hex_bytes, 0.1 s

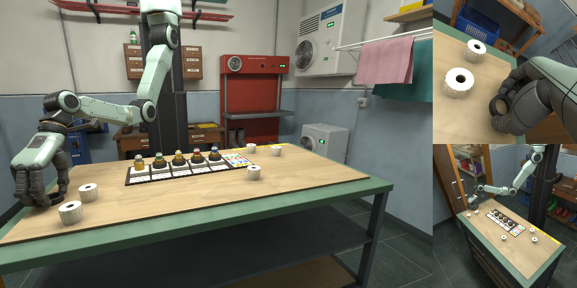R -442 269 484, 0 100 0, -7 0 -100, 44, tips 19 23 149, 31 85 150, 8 87 150, -13 48 79. Base. Camera 300, 0 27 96, 100 2 0

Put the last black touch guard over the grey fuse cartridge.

800800800800800800BE380080D7FB7FB8127FB8008177FC8008007F4800800800
